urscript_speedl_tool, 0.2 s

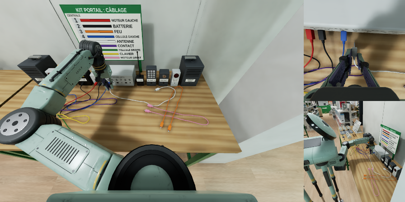R -274 448 495, 0 100 8, 100 -1 3, 14. Base. Head 0 50. Camera 505, 0 77 64, 100 0 0

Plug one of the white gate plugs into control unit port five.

speedl(in_tool([0.036, -0.009, 0.030, -0.02, 0.01, 0.12]), a=5)
rq_move(255)
set_base([0.000, 0.000, 0.00])
set_head([0.00, 0.00])
